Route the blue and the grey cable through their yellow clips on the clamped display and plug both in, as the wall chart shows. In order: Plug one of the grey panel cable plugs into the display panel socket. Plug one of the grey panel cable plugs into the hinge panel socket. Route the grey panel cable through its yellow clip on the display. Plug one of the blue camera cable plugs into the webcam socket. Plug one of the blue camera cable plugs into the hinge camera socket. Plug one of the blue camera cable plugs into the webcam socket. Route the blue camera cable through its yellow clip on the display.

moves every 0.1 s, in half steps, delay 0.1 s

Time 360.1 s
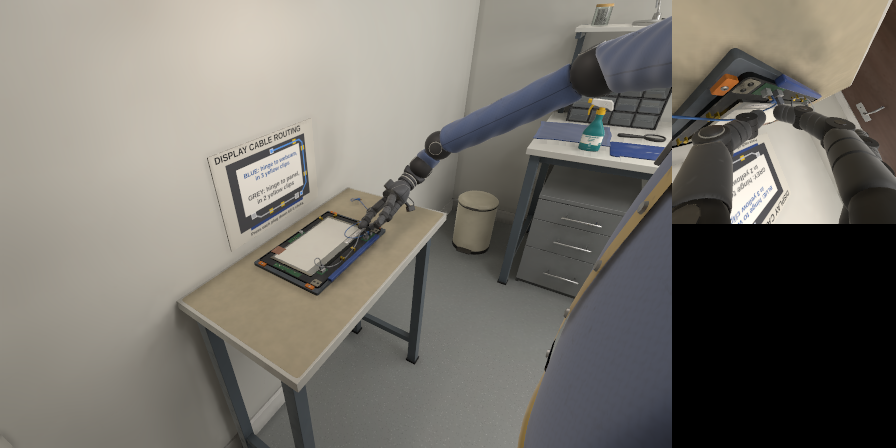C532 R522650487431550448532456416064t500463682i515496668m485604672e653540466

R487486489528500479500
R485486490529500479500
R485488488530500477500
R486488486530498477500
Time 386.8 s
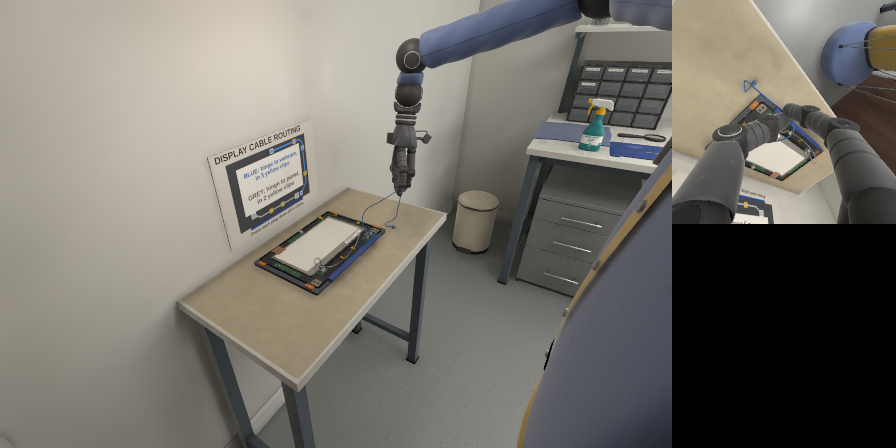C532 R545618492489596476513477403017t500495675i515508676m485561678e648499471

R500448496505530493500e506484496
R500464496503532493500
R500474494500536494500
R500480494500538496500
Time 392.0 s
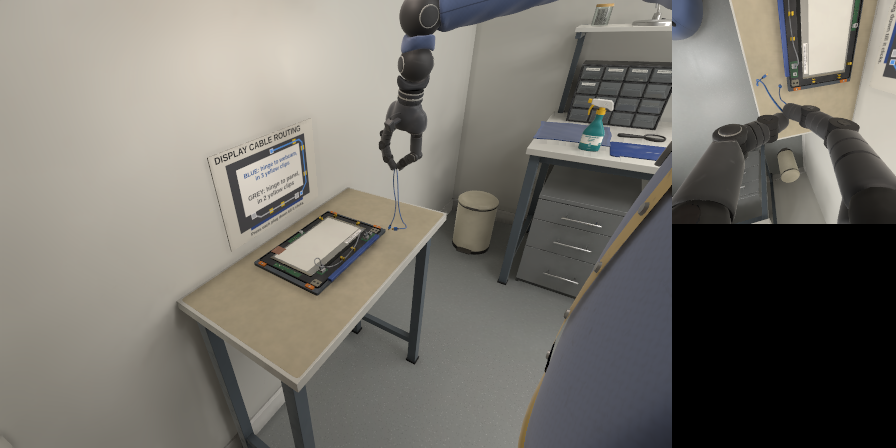C532 R542596476494598521433480572017t500495675i515508676m485561678e650487469

R491524486
R481550478
R480564475
R482562480
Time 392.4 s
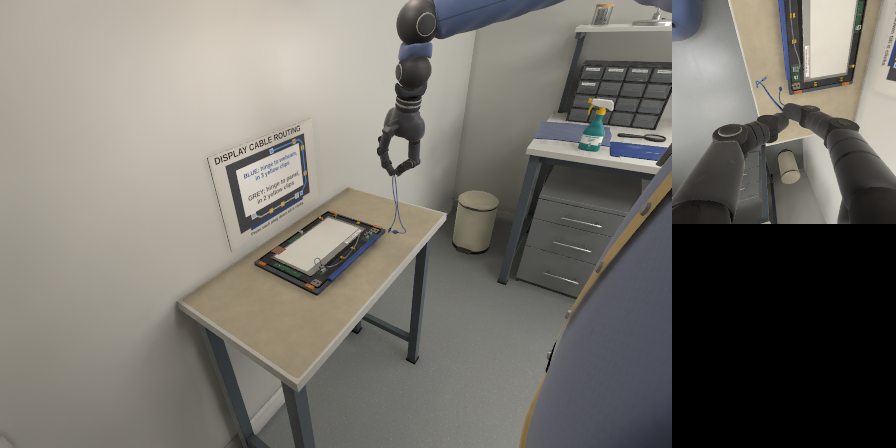C532 R540602474494598521433481572017t500495675i515508676m485561678e646489470

R495556490e492526505
R511548504e513520501
R529536520
R542526531
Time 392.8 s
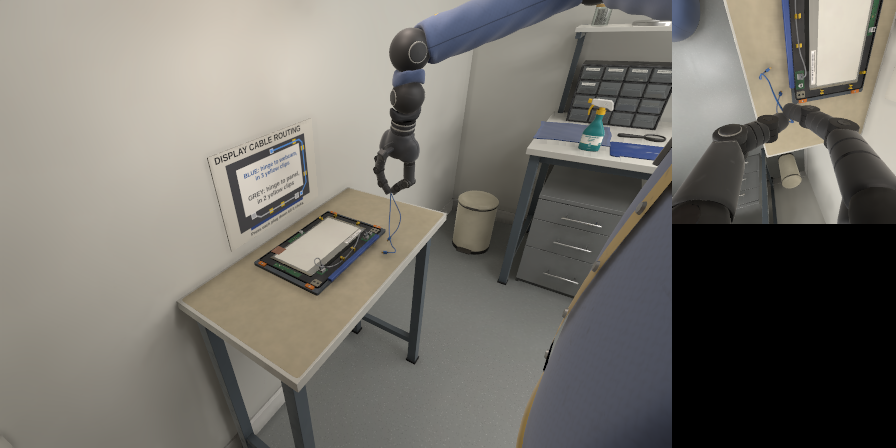C532 R539614473495598521433481572017t500495675i515508676m485561678e642493471

R551514539
R557506541
R561500543e569512482
R561496543e570510480
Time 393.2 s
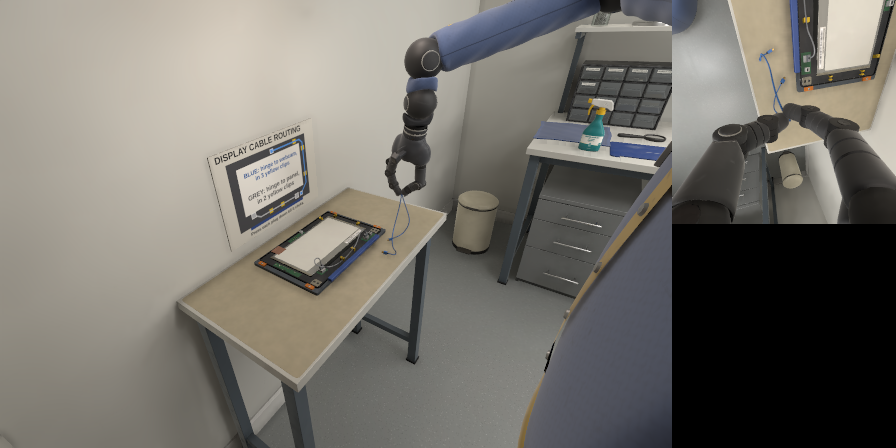C532 R549619481494598521433481572017t500495675i515508676m485561678e654497469

R559496542e564510480
R559498542e562512479
R556500539e557516479
R549504534e548514482
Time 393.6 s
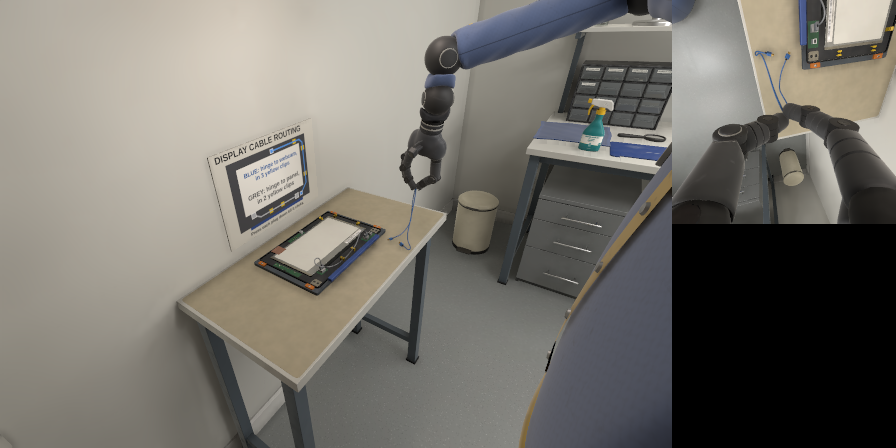C532 R562619491494598521433481572017t500495675i515508676m485561678e667499465

R535512526e533512487
R523518519e513510494
R508526514e500508500
R496532509
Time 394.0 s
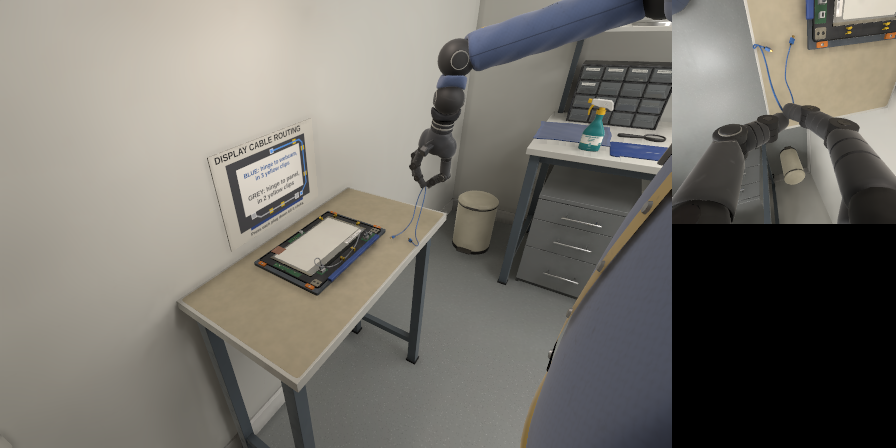C532 R570622497494598521433481572017t500495675i515508676m485561678e674501462

R484534509504502501500
R475538510
R467540509504500500500
R465542508
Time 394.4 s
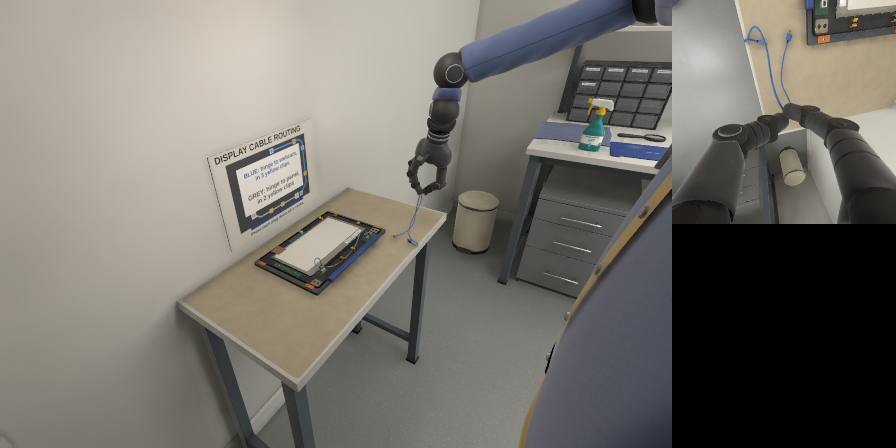C532 R567630500494597522434480572017t500495675i515508676m485561678e669503464

R462542509504500500500
R464540510504500501500
R467540509504498501500e456514515
R466542510504498501500e454516514
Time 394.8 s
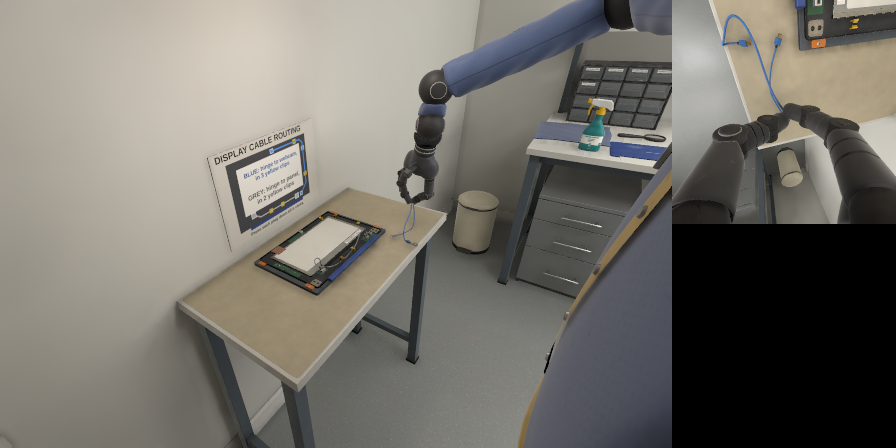C532 R560639503495597524433479572017t500495675i515508676m485561678e658506468

R466544510504500501500e451518515
R466544510504500501500
R468542511504500500500
R469538509504500500500
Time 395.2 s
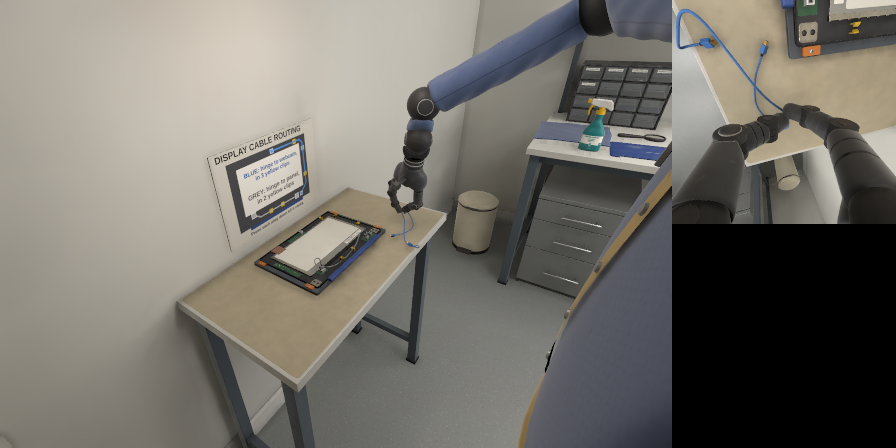C532 R552649506495596526433477571017t500495675i515508676m485561678e648508471

R481524504
hold
hold
hold
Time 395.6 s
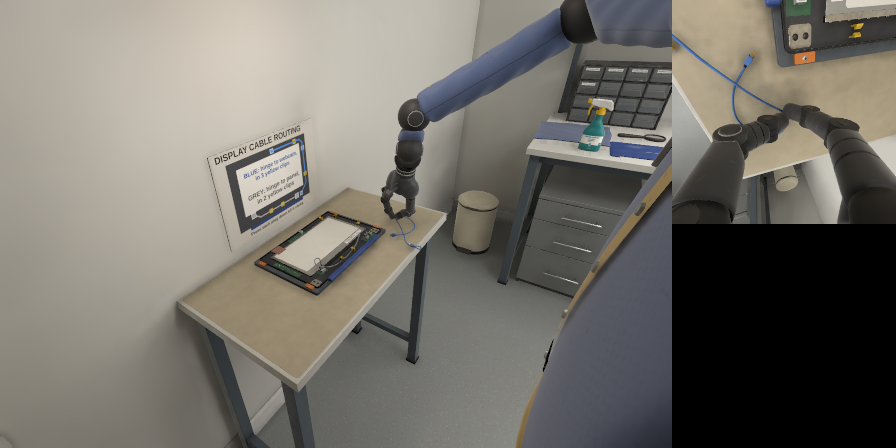C532 R548655507495596527433477570017t500495675i515508676m485561678e642512472

hold
R499498497
hold
hold
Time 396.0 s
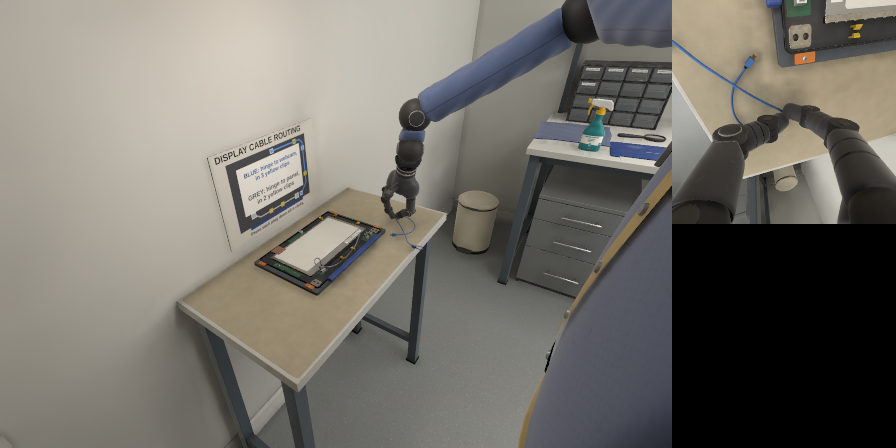C532 R548655507495596528433476570017t500495675i515508676m485561678e642512472

hold
hold
hold
hold
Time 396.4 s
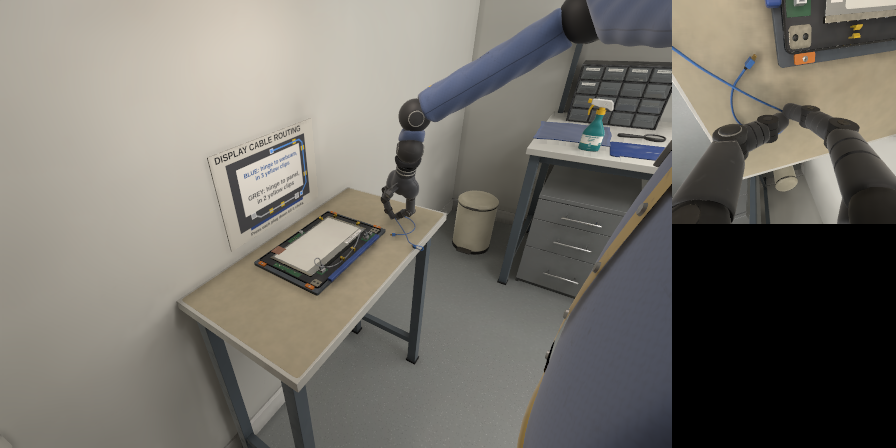C532 R548655507495596528433476570017t500495675i515508676m485561678e642512472

hold
hold
hold
hold
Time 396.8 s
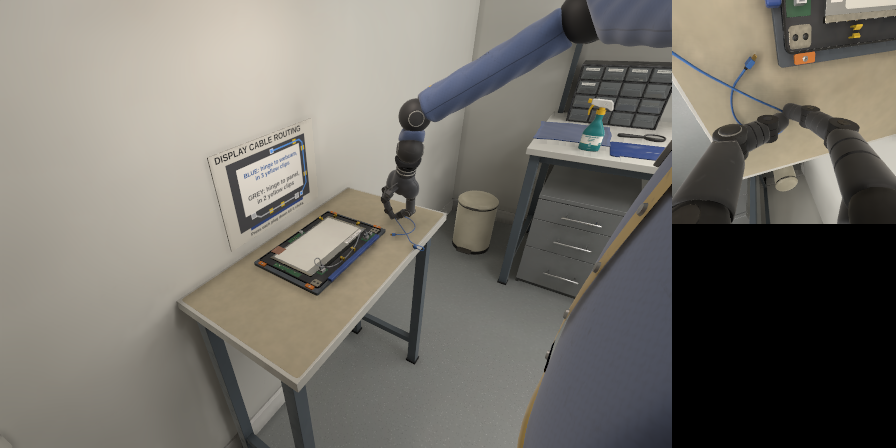C532 R548655507495596528433476570017t500495675i515508676m485561678e642512472

hold
hold
R504464500497500501500
R508430501496500500500
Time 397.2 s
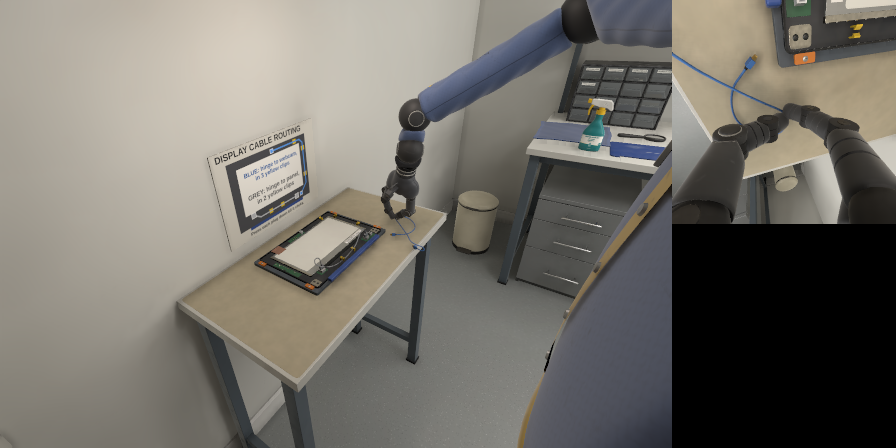C532 R548655507495596528433476570017t500495675i515508676m485561678e642512472

R511412500495500502500e532464495
R511414498494500500500e526460493
R510418502494496500500
R510422502494492500500
